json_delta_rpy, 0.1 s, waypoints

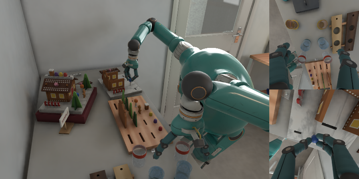R 412 -275 56, 6 -7 -100, 63 -77 9, 10, tips 0 -14 145, 12 13 147, -12 12 146. L 377 492 194, 1 0 -100, 100 -7 1, 126, tips 0 75 145, 12 -74 147, -12 -74 147. Base. Camera 593 865 652, -16 -85 -51, -99 17 3

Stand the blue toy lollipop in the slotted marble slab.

{"right": {"position": {"x": 0.2, "y": 0.0, "z": -5.6}, "rotation": {"roll": -0.1, "pitch": 0.0, "yaw": -0.1}, "grip": 0.09, "thumb": {"thumb_x": 0.0, "thumb_y": -1.7, "thumb_z": 0.1}, "index": {"index_x": 0.0, "index_y": 2.2, "index_z": 0.3}, "middle": {"middle_x": 0.0, "middle_y": 1.8, "middle_z": 0.1}}, "left": {"position": {"x": -0.2, "y": 0.3, "z": -0.2}, "rotation": {"roll": 0.3, "pitch": -0.1, "yaw": -0.2}}, "base": {"forward": 0.0, "left": -0.1, "turn_left": 0.0}}
